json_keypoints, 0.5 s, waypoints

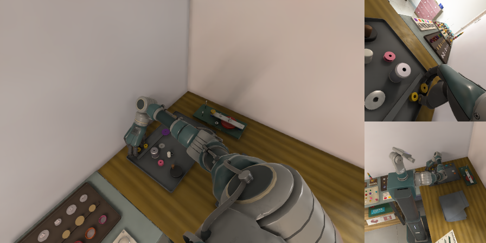R 548 -216 20, 11 8 -99, -35 94 3, 35, tips 15 22 125, 24 72 125, 6 72 125, -10 40 66, -22 39 60. Base. Head -46 48. Camera 109 -60 683, 47 -48 -75, -72 -70 0
{"arm": {"points": [534.8, -225.1, 138.9, 557.4, -241.6, 19.1, 538.5, -190.2, 21.0], "thumb": [15.2, 22.1, 124.5], "index": [23.9, 71.9, 125.0], "middle": [6.2, 72.0, 125.1], "ring": [-9.7, 39.9, 65.7], "little": [-21.7, 39.4, 59.6]}, "base": [0.0, 0.0, 0.000], "head": [-0.797, 0.838]}

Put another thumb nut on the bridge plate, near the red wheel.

{"arm": {"points": [534.5, -224.8, 137.6, 556.2, -237.4, 17.9, 540.1, -193.5, 19.5], "thumb": [15.4, 26.2, 124.2], "index": [23.9, 67.9, 125.0], "middle": [6.2, 67.0, 125.1], "little": [-21.5, 39.4, 59.7]}, "base": [-0.2, 0.0, 0.000]}
